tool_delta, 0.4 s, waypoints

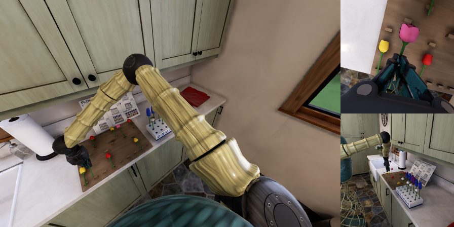R -500 671 335, -9 99 11, 77 0 64, 5. Base. Camera 770, 0 64 77, 100 0 0

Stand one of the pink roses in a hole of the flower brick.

R488634468499536500495 B500500500
